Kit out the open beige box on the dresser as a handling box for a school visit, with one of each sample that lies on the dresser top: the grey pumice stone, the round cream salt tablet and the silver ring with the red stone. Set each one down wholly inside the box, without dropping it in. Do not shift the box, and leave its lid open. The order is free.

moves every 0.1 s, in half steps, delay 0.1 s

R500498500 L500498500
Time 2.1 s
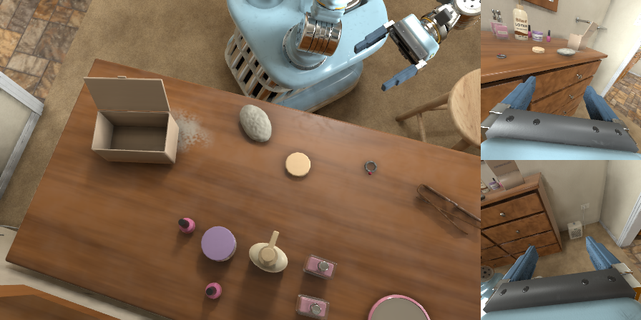C575 R425710495469540414407506536094e522698551 L559701354414516453452498588094e570694451

R500494500 L500494500
R500482500e500482500 L500482500e500484500
R500464500e500464500 L500464500e500464500
R499448498e500452500 L500448500e500452500
R500440500e497452499 L500440500e499452498
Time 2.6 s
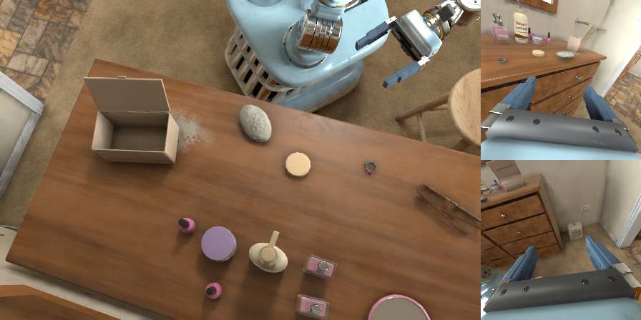C575 R425705495469539414407506536094e522695551 L559696354414516453452498588094e570691451

R500446500e497454499 L499446498e499454498
R500450500e500454500 L499452498e500454500
R499452498e500454500 L500454500e500454500
R499452498e500454500 L500452500e500456500
R500456500e500456500 L500454500e500456500
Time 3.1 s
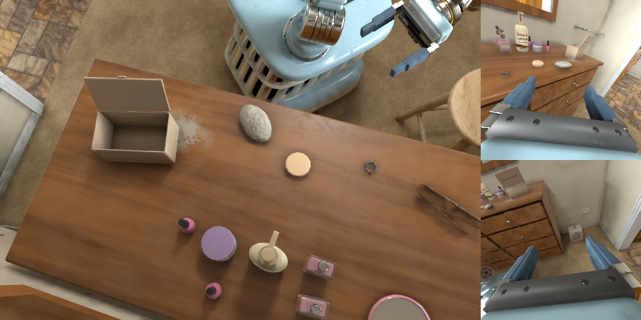C575 R425692495469540414407506536094e522683551 L559684354414516453452498588094e570679451

R500466500e503456501 L500466500e501456502
Re501472502 L500482500e501472502
hold
hold
hold
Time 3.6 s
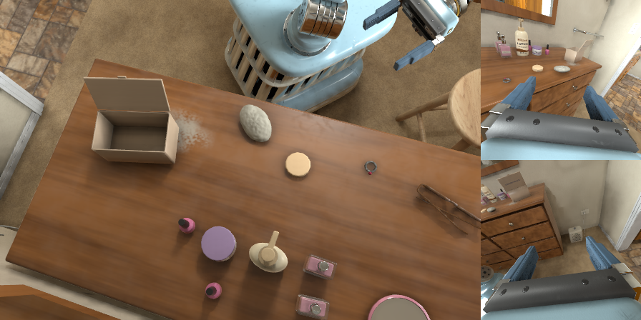C575 R425687495469539414407506536094e522675551 L559679354414516453452498588094e570671451

hold
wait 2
L495496498503498497500
L488492497510494493500
L476488495517490488500
L468484492521486484500
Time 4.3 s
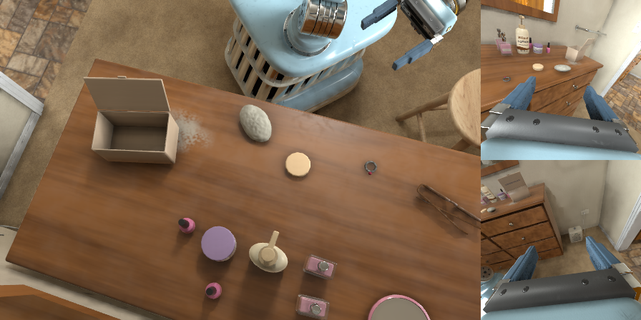C575 R425687495469539414407506536094e522675551 L557678354415521451449496586094e568671451

L459482488528480479500
L451482483531474475500
L443486475534466474500
L437490467536460473500
L435496457534454474500
